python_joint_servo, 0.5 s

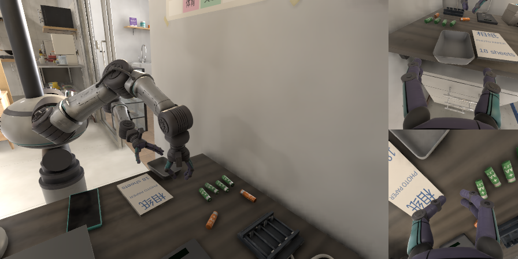R joints 129 17 -68 83 -125 73 124, 271 -466 69, 16 11 -98, 86 -50 8, 20, tips 0 -16 96, 8 15 97, -8 15 97. L joints 87 -11 72 86 4 17 -1, 276 -255 26, 17 -93 -33, -98 -18 0, 83, tips 0 50 96, 8 -49 97, -8 -49 97. Torso joints 91. Camera 29 -843 381, 56 74 -37, 81 -59 4
right.servo_j([2.256, 0.297, -1.182, 1.447, -2.188, 1.266, 2.161])
right.gripper.move(0.020)
right.move_thumb(0.000, -0.016, 0.096)
right.move_index(0.008, 0.015, 0.097)
right.move_middle(-0.008, 0.015, 0.097)
left.servo_j([1.513, -0.183, 1.249, 1.509, 0.076, 0.298, -0.013])
left.gripper.move(0.083)
left.move_thumb(0.000, 0.050, 0.096)
left.move_index(0.008, -0.049, 0.097)
left.move_middle(-0.008, -0.049, 0.097)
torso.move(0.091)

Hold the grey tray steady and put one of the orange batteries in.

right.servo_j([2.229, 0.720, -1.185, 0.982, -1.954, 1.320, 2.631])
